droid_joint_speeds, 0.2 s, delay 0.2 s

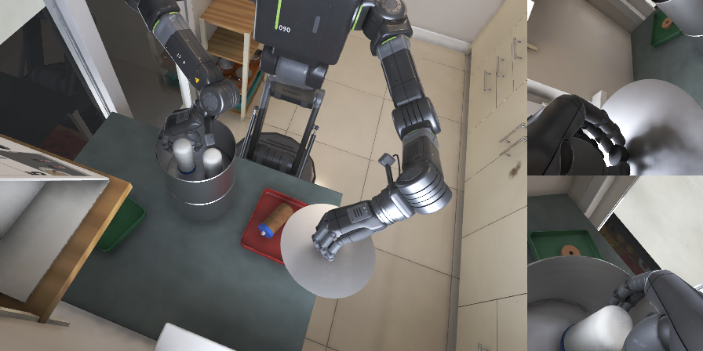R joints 111 21 -121 92 85 -95 138, 505 -179 266, -1 0 -100, 30 -95 0, 55, tips 16 11 124, 24 82 125, 6 81 125, -10 40 59, -22 40 54. L joints 78 29 -37 52 77 -81 -61, 661 254 363, 30 2 -95, -37 93 -9, 16, tips 14 -32 124, 21 -62 125, 4 -63 124, -12 -59 122, -28 -61 109. Torso joints 387. Base. Camera 925 129 1028, -48 -8 -87, -33 94 9

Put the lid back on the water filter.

[0.10, 0.66, -0.10, 0.54, -0.72, 1.13, -1.61, 0.42, 0.000, 0.000, 0.000, 0.000, 0.000, 0.000, 0.005, 0.005, 0.001, 0.000, 0.002, 0.010, 0.000, 0.000, 0.000, -0.02, 0.01, 0.00, 0.01, 0.00, 0.01, -0.01, 0.99, 0.000, 0.000, 0.000, 0.000, 0.000, 0.000, 0.000, 0.000, 0.000, 0.000, 0.000, 0.000, 0.000, 0.000, 0.000, 0.008, 0.000, 0.000, 0.00]
